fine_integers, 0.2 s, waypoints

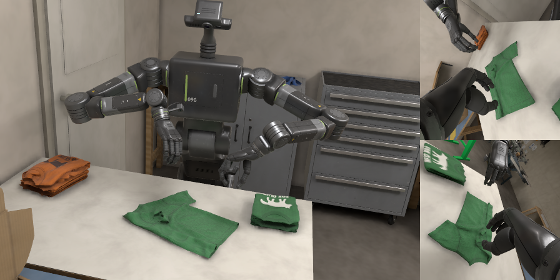R 322 -70 952, 15 -6 -99, 66 75 5, 30, tips 15 24 124, 21 69 125, 4 69 125, -12 70 122, -28 72 109. L 413 168 932, 34 -14 -93, 29 96 -4, 30, tips 15 -24 125, 23 -69 126, 6 -69 125, -10 -40 66, -22 -39 60. Base. Camera 1689 217 1590, -92 -10 -37, -13 99 7
32225,-7011,95219,10505,27858,-94,2977,1509,2439,12446,2057,6895,12510,376,6936,12487,-1226,6956,12178,-2779,7215,10929,41315,16764,93196,3887,27473,-1369,2982,1499,-2441,12460,2328,-6930,12560,613,-6917,12521,-984,-4028,6640,-2154,-3867,5971,0,0,0

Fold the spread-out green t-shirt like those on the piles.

32272,-6958,94650,10497,27862,-93,2935,1465,2471,12409,2055,6929,12463,378,6952,12492,-1229,6950,12181,-2770,7200,10928,41363,16714,92709,3892,27472,-1369,2984,1514,-2441,12462,2326,-6940,12563,611,-6936,12528,-1072,-4037,6599,-2131,-3859,5965,4,-3,1
